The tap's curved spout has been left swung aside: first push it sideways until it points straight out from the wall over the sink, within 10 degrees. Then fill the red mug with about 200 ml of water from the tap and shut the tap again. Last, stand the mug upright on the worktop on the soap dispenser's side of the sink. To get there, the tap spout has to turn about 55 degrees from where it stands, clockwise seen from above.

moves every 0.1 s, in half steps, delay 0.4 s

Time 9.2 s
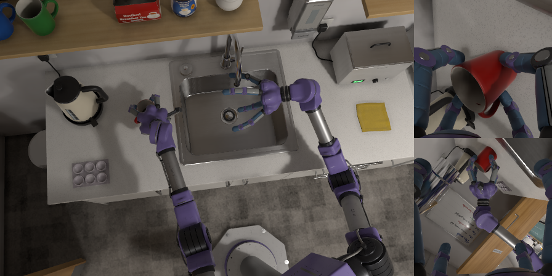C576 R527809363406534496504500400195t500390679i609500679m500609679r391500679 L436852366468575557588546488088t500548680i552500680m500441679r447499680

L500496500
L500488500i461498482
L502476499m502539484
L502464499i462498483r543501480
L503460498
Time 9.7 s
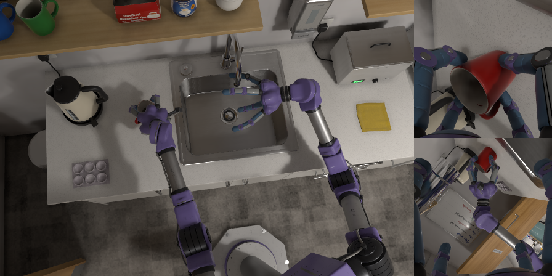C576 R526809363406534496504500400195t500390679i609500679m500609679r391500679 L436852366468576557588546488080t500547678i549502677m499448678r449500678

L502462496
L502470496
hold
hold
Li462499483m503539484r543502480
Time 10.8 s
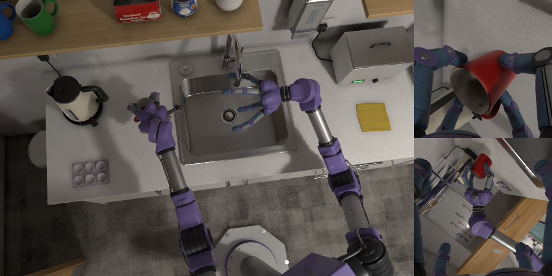C576 R526809363406534496504500400195t500390679i609500679m500609679r391500679 L436842365468575557588546488080t500547678i548502677m499448678r449501678

L511504495497528500500
L514502492497532500500
L513502491497536500500r543504479
L513504491497536500500
L513504491497536500500
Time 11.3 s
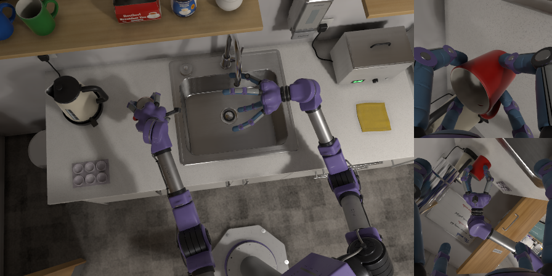C576 R526809363406534496504500400195t500390679i609500679m500609679r391500679 L437839365476577560586546476080t500547678i548502677m499448678r449501678

L516502491498536501500
L515502489498536501500
L516504488498536501500
L515504489498536501500i462499483r543505479
L515504489498534501500
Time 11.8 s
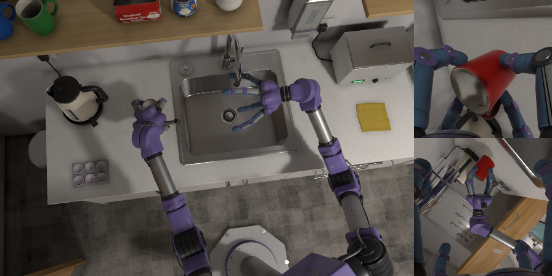C576 R527809363406534496504500400195t500390679i609500679m500609679r391500679 L442841363495578562573545449080t500548678i548502677m499448678r449501678

L515504489498528501500
L512506489500524500500
L507520493500516500500
L502536496500508500500t500472488m505537485r543506479
L502538499
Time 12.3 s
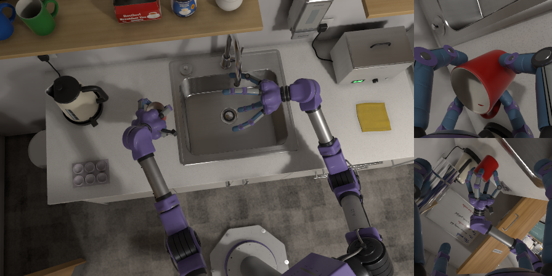C576 R526809363406534496504500400195t500390679i609500679m500609679r391500679 L447842360514579560553545428080t500548678i548503677m499449678r449502678

L500528500
L499518498
L500512500
L502508499
L502506499
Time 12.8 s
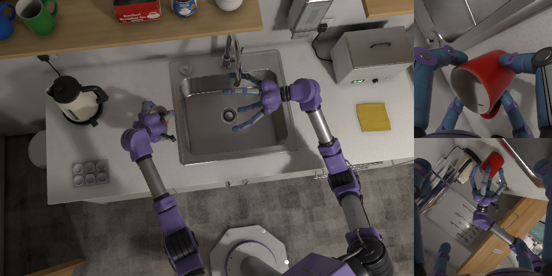C576 R526809363406534496504500400195t500390679i609500679m500609679r391500679 L448849359520579558545545423080t500548678i548503677m499449678r449502678

L500504500
hold
hold
L500498500i462499484m505536486r543507479
hold
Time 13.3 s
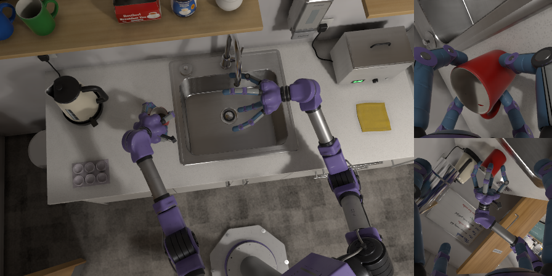C576 R526809363406534496504500400195t500390679i609500679m500609679r391500679 L448852359520579559545546424080t500548678i548502677m499449678r449502678

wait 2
R519494499 Lt499475490i467499487m504531489r538506483
R539488499501500502500 L500500500t500489497i486500496m502513497r517503495
R552488504504504505500 Lt500501500i501500500m500499500r499500500
R546496509507508510500t500506500i494500500m500494500r506500500 Lt500503500i502500500m500498500r497500500
R516512515512514516500t500512500i488500500m500488500r512500500 Lt500504500i504500500m500496500r496500500
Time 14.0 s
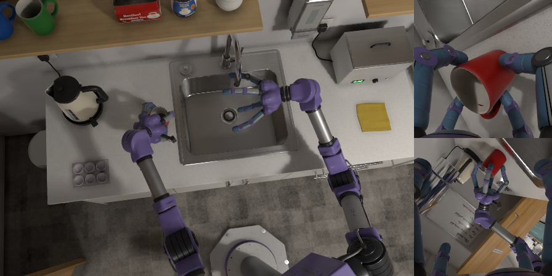C576 R527809363406534496504500400195t500390679i609500679m500609679r391500679 L448852358520579558546545423080t500548678i548503677m499449678r449502678

R485526523516518523500t500512500i489500500m500489500r511500500 Lt500513500i512499500m501488500r489500500
R469532525518522524500t500509500i489500500m500489500r511500500 Lt500513500i512498501m502487500r489499500
R467532526517524527500t500506500i489500500m500489500r511500500 Lt500508500i509498501m501492500r493499500
R467530526517524527500t500505500i489500500m500489500r511500500 Lm500499501r498499500
R467530526516526525500t500506500i489500500m500489500r511500500 L500498500i501499500
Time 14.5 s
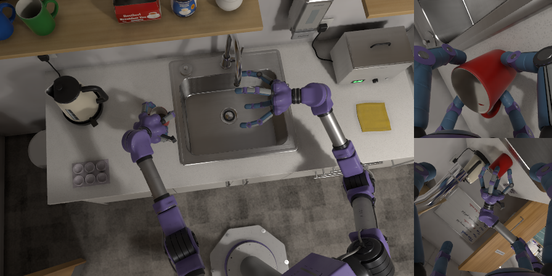C576 R535809366404526505497507400181t500399679i600500679m500600679r400500679 L448852358520579558545545423089t500553678i552503678m499444678r445502679

R468530524516528525500t500507500i489500500m500489500r511500500 L499482498m500502500
R469528522518528524500t500508500i489500500m500489500r511500500 L498460494
R468528521516528523500t500508500i489500500m500489500r511500500 L495438489
R468530521514530522500t500509500i489500500m500489500r511500500 L488428484499500498500i501500500
R465530520514530522500t500509500i495500500m500495500r505500500 L463432473497498500500
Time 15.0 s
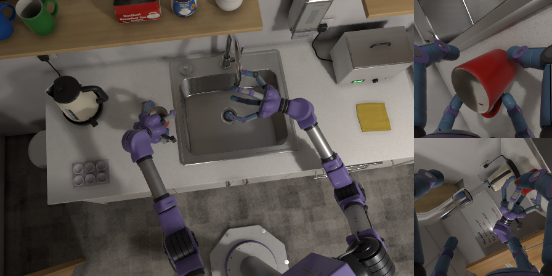C576 R527816374404501528473519406153t500411679i583500679m500583679r417500679 L448851358520579558545546423109t500563678i563501679m500435679r436500679

R463528520512532521500t500509500i495500500m500495500r505500500 L436444463497494502500
R461524518510532517500t500509500 L416460452497490502500
R463520517508530514500t500504500 L408470448497490502500
R466518517507528510500t500505500 L405476448495488504500
R466516517505526506500t500504499i493500499m500493499r507500499 L404476446495486504500
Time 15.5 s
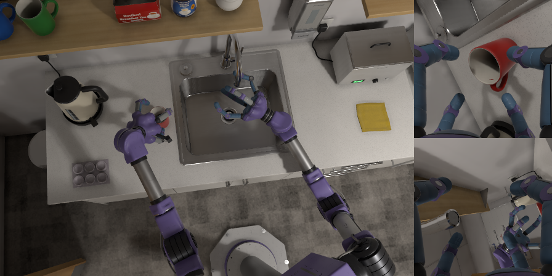C576 R519822380416478549447524419125t500425679i569500679m500569679r431500679 L443835354518579558546545424107t500563678i563500679m500436678r436500679

R465514516502526503500t500502500i499500500m500499500r501500500 L406476445496486505500
R460514517500526500500i501500500m500501500r499500500 L406478445496486505500
R451514514496526491500 L411478446496486505500
R440510509494522482500 L415478448498488504500
R435504503494518475500 L414478446498488504500
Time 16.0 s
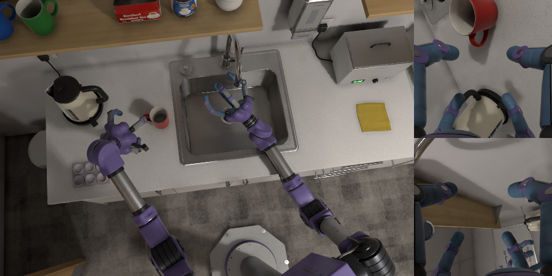C576 R511827386433467566426523436110t500434679i564500679m500564679r436500679 L418828340509582557554544428107t500563678i564500679m500436678r436500679

R436496500492512469500 L414480446496486505500
R456496497492506476500 L441484464498490504500
hold
R498502501
R498500501500500500500 L501500502
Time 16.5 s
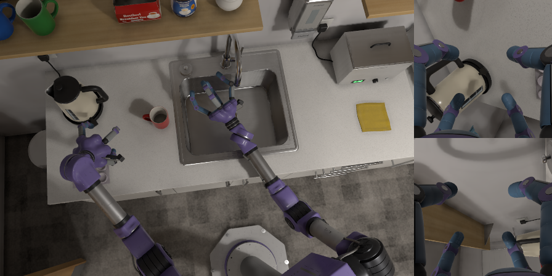C576 R497830389443478579419532451113t500433679i566500679m500566679r434500679 L394822326500583556560545434107t500563678i564500679m500436678r436500679

hold
hold
R486496501497504485500 L473494483498494501500
R472490503492506471500 L448488466500490503500
R466484500489504464500 L439484460500492503500
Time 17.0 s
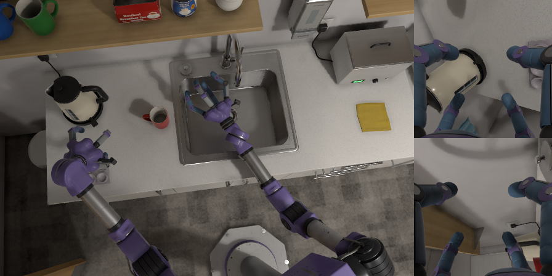C576 R493830389443484580421537451113t500433679i566500679m500566679r434500679 L389821322497583555561545435107t500563678i564500679m500436678r436500679

R469488498487498462500 L452486468500494503500
R467490492487492465500 L464488477500494503500
R464492484488486467500 L473496480
R460490479488480469500 L486496491
R461490474489474471500
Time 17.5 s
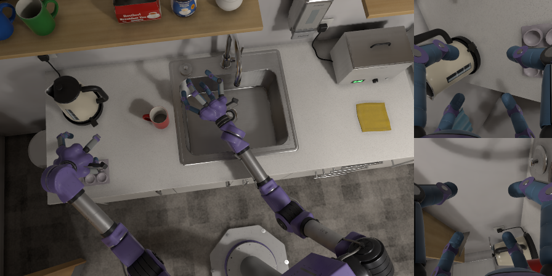C576 R488828389443500582429550451113t500433679i566500679m500566679r434500679 L379818316493584554564546438107t500563678i564500679m500436678r436500679

R463488470491472474500
R465488469491472474500 L500500500
R470488470490470475500
R474488472491470477500
R477490472490470475500
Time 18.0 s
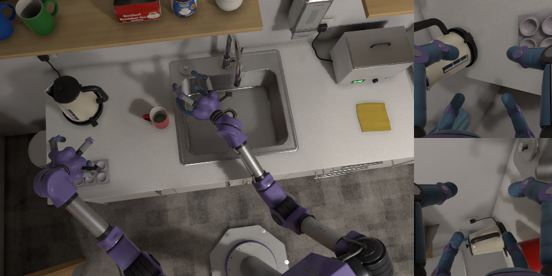C576 R478827383434525571454561436113t500433679i566500679m500566679r434500679 L374817313491584554565546439107t500563678i564500679m500436678r436500679

R477492472490472475500
R480490472490472475500
R479492471488472474500
R476490473490472473500
R472490471490472475500
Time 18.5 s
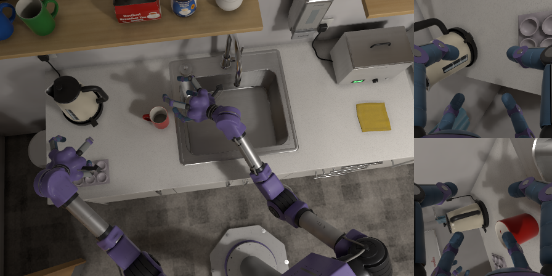C576 R470825374426546550487563423113t500433679i566500679m500566679r434500679 L374817313491584554565546439107t500563678i564500679m500436678r436500679

R472488468490472475500
R472488468490474475500
R473490470492476479500
R477494472493478483500
R478508479495484486500
